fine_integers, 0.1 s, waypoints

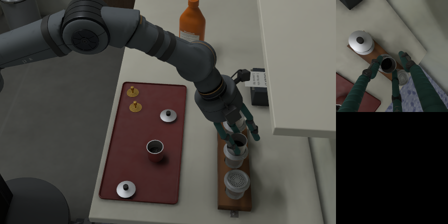R 821 -25 131, 45 0 -89, 89 -3 45, 55. Camera 673 -662 979, -5 64 -76, 100 7 0
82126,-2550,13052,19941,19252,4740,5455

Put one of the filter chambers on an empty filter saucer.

82112,-2551,13012,19880,19361,4726,6866
